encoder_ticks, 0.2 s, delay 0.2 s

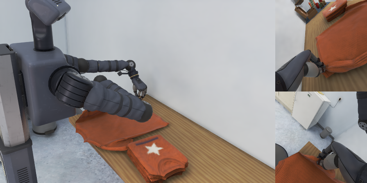R joints 61 8 -88 109 61 -60 1, 301 160 74, 1 -1 -100, -13 99 -1, 0, tips 15 38 125, 22 51 126, 5 52 126, -12 47 122, -27 49 109. L joints 62 22 -56 49 90 -74 -70, 646 142 51, 0 0 -100, -11 99 0, 0, tips 15 -41 125, 23 -50 126, 5 -50 125, -13 -47 122, -28 -49 109. Torso joints 681. Base. Camera -233 -948 769, 57 70 -43, 80 -60 6
2738,2135,1048,3283,2738,1360,2062,0,15,38,125,22,51,126,5,52,126,-12,47,122,-27,49,109,2754,2298,1412,2603,3074,1209,1255,0,15,-41,125,23,-50,126,5,-50,125,-13,-47,122,-28,-49,109,681,0,0,2048

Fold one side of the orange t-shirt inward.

2741,2157,1054,3312,2737,1352,2075,0,20,74,108,19,32,117,5,42,120,-12,48,122,-27,49,109,2756,2292,1411,2611,3070,1211,1269,0,19,-76,107,19,-30,116,5,-42,121,-13,-48,122,-27,-50,109,681,0,0,2048
